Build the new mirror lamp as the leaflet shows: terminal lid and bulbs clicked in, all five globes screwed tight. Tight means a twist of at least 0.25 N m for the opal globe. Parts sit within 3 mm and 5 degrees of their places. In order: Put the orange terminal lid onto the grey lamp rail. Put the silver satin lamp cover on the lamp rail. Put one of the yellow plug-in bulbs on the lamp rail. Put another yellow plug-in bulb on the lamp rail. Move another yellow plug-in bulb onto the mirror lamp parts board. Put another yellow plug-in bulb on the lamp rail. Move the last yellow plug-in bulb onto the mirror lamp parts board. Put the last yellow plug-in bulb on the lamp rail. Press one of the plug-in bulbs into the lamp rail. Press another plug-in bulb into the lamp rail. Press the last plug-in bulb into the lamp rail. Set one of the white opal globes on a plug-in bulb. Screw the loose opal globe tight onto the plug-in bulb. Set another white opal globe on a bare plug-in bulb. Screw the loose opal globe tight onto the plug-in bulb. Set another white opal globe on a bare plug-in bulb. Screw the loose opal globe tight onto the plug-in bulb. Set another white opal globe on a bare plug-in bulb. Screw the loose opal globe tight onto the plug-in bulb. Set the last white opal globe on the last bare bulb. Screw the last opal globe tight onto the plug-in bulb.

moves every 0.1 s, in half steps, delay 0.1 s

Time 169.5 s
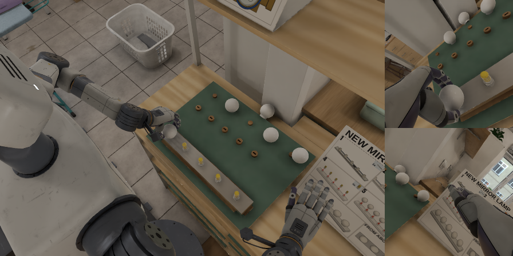C558 R551715312528588538552453572030t555604575i527643597m504653602r483645597l460623585e523632212 L451728395500600500426500433047t514485624i523422625m506423624r490459563l479461557e363664423

L504500501500556500500t502483498i500508499l500500498
L504500498499586501500r500500497l500500498
L503502497499602501500i499506499l500499498e485422532
L501500496500598500500r500499497l500499498
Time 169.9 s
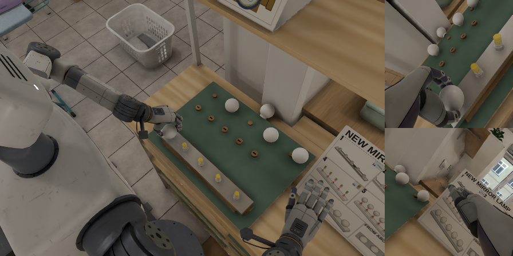C558 R551715312528588538552453572030t555604575i527643597m504653602r483645597l460623585e523632212 L452728395499600500404500473046t514485624i524424625m506425625r490460560l479461554e359656426

L500500497499586499500
L501500496497576500500
L501500496499564499500r499499498l500499499
L500500497500560500500
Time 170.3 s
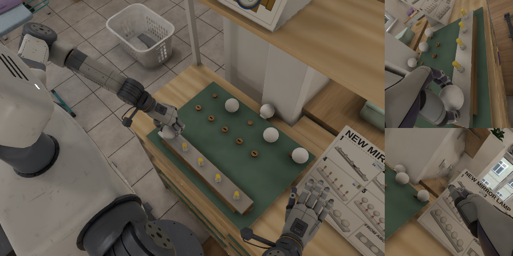C558 R551715312528588538552453572030t555604575i527643597m504653602r483645597l460623585e523632212 L452728395500600500406500533046t514485624i523423625m506424625r490459558l479460552e362643432

L501500499500556500500
L500500500499554501500
L501500499499556501500
L500502497500572500500e533518503
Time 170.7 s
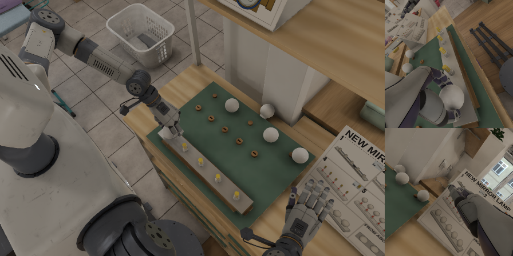C558 R551715312528588538552453572030t555604575i527643597m504653602r483645597l460623585e523632212 L452728395500600500426500567046t515484625i523422625m506424625r490458556l478459552e371635437

L498500496500588500500t499484497i500508499r500499499l500499499
L497500497499600501500
L499500499499608501500
L499500499500614500500e598510499
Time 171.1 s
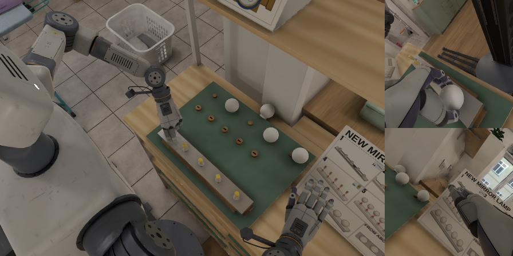C558 R551715312528588538552453572030t555604575i527643597m504653602r483645597l460623585e523632212 L452729395500600500472500596046t514484624i524423625m506424625r490457556l478458551e381639437

L499500499500614500500
L497500500501614501500e604498489
L497500500501612501500
L497500500501612501500e590490481
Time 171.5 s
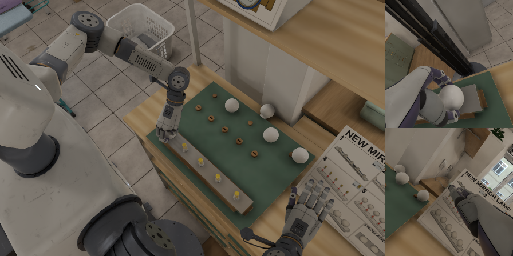C558 R551715312528588538552453572030t555604575i527643597m504653602r483645597l460623585e523632212 L452729395500600500560500580046t513484624i524423625m506424625r490457556l478458551e401641436

L497500503501612501500
L497500503501612501500t503484497
L499500501500612500500e565482478
L499500501500600500500
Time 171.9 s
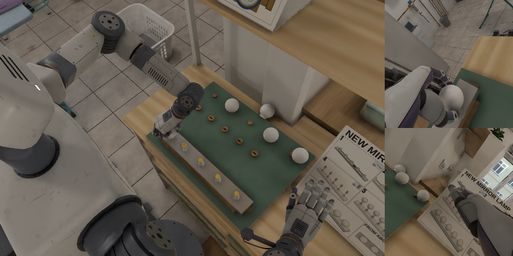C558 R551715311528588538552453572030t555604575i527643597m504653602r483645597l460623585e523632212 L451729395500600500599500511046t513484624i524423625m506424625r490457556l478458551e418639432

L500500503500584500500t502485498i499507499
L500500503501556499500t501493500i500503500m500503500
L500500503501524499500t500501500i500499500m500499500
L500500503500484500500t500502500i500497500m500497500
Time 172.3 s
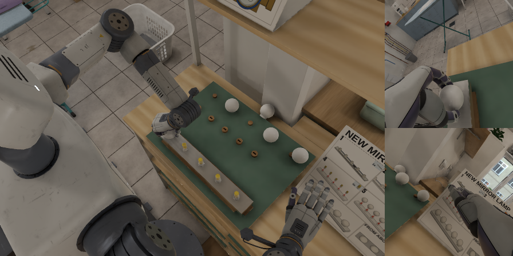C558 R551715311528588538552453572030t555604575i527643597m504653602r483645597l460623585e523632212 L451729395500600500591500459047t513485624i524423625m506424625r490457556l478458551e426636429

L501500501500446500500t500504500i500495500m500495500
L500500500500414500500t501505500i500494500m500493500r500501502l500501501e462514515
L499500499500396500500t502505500r500502506l501502505
L500500497500388500500t502502500r500501505l500502504e437514522
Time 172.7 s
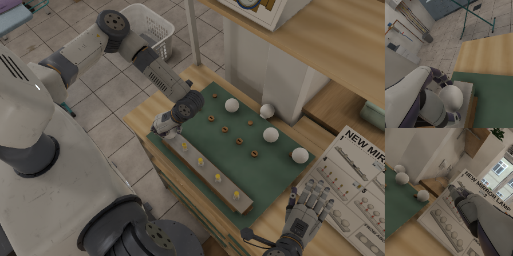C558 R551715312528588538552453572030t555604575i527643597m504653602r483645597l460623585e523632212 L451729395500600500600500501058t514490624i524417625m506417625r490458557l478459551e422638430

L500500497499386499500t501500500r500501503l501502504
L501500499499386499500r500500502l501501504e418506523
L501502499499384499500r500500502l501501504
L503500500499384499500r500500502l500500503
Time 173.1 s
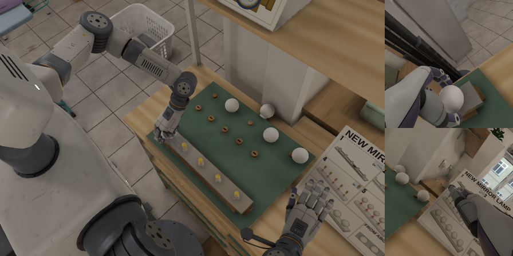C558 R551715312528588538552453572030t555604575i527643597m504653602r483645597l460623585e523632212 L452729395500600500567500574060t515491624i524416625m506416625r490459562l479461557e408641434

L500500500499384499500r500500502l500500502e397498512
L500500500500384500500r500500502
L500500500500388500500r500500502
L501498501500396497500e413486497
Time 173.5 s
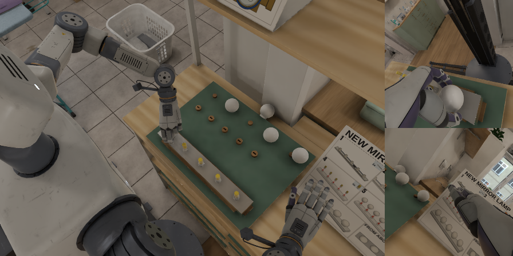C558 R551715312528588538552453572030t555604575i527643597m504653602r483645597l460623585e523632212 L452729395499600500489500599060t515491624i524416625m506416625r490459564l478461560e388641437

L501498499500410497500r500501501e436474499
L501500499501418499500
L501500499500428497500
L500498497500438497500e461502492
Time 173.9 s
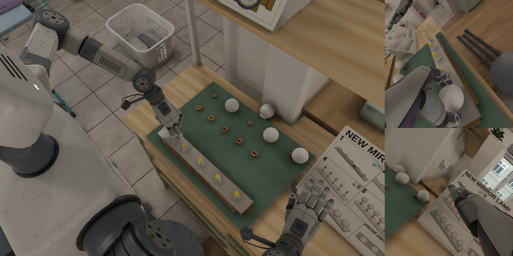C558 R551715312528588538552453572030t555604575i527643597m504653602r483645597l460623585e523632212 L452729395499600501431499573060t515491624i524416625m506416625r490460566l478461560e374636437

L500498497499440499500e451528483
L500500500499440499500e443548473
L499500501500438500500
L499500501500434500500
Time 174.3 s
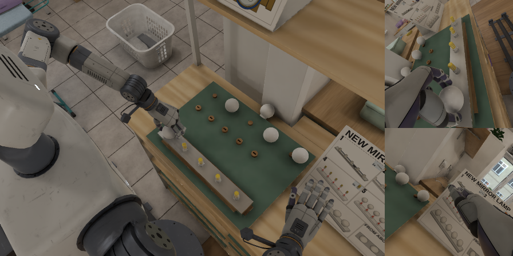C558 R551715312528588538552453572030t555604575i527643597m504653602r483645597l460623585e523632212 L452729395500600500407500537060t515491624i524416625m506416625r490460566l478461560e364641434

L501500501501430499500
L500500503503420500500
L501500501503404500500
L501500501501400499500t500488500i500512500m500512500
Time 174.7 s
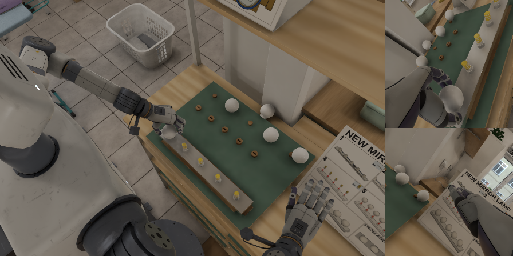C558 R551715312528588538552453572030t555604575i527643597m504653602r483645597l460623585e523632212 L452729395499600500401499483060t515491624i524416625m506416625r490460566l478461560e357651428

L501500501501412499500e530570473
L501500501500438500500t500489500i500511500m500511500
L501500501501470501500t502497500i499498500m500497500
Lt503490499i499499500m500498499r500499498l501499498
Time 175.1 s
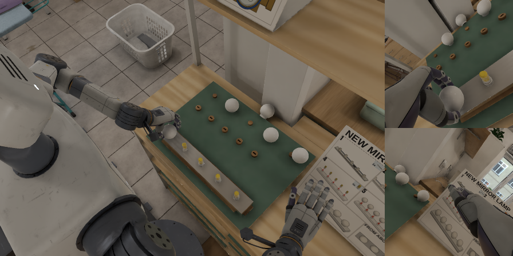C558 R551715312528588538552453572030t555604575i527643597m504653602r483645597l460623585e523632212 L452729396501600500425500434048t513487625i524424626m506425626r490460566l478461560e361665422

Lt503483497i499502499m500501498r500500497
Lt503485498i499505499m500504498l501500497
L503500500500516500500t503483497i499510498m500508498r500500497l501500497
L506500500500544500500r500500497
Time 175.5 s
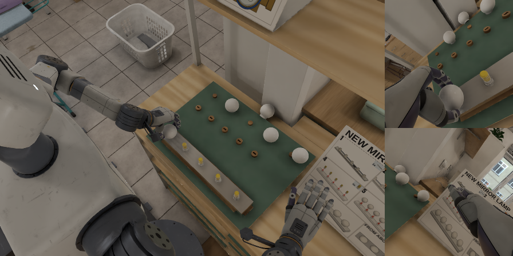C558 R551715312528588538552453572030t555604575i527643597m504653602r483645597l460623585e523632212 L451729395500600500425500434047t514484624i523422625m506423625r490460563l479461557e362666421

L506500500500572500500l500500498
L504500498499594501500m500506499r500500497l500500498
L503500497499598501500t502482497i500508499l500500498
L501500496499590499500e509434532
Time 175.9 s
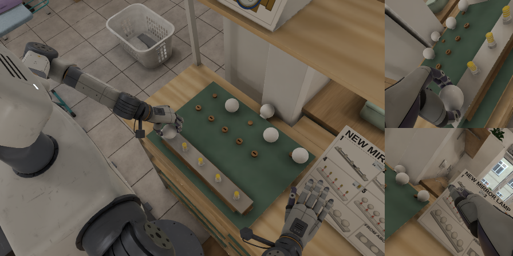C558 R551715312528588538552453572030t555604575i527643597m504653602r483645597l460623585e523632212 L452729396499600500402499482046t515485624i523423625m506424624r490460560l479460554e358656426

L501500496499580499500r500499498l500499498
L501498499499570499500
L501498499499564499500
L501500499500562500500t501483497r500499499l500499499
